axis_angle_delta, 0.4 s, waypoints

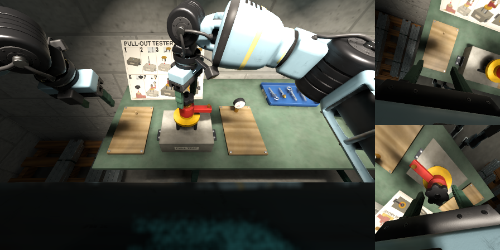R 472 2 235, 1 1 -100, -85 53 0, 68. L 429 276 253, 33 3 -94, 8 -100 0, 68. Base. Head 0 53. Camera 128 0 541, 60 0 -80, 0 -100 0

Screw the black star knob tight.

right position: -0.1 0.0 -0.1; rotation: -0.07 -0.06 -1.00 0.2; gripper: 4.0
left position: 0.0 0.0 0.0
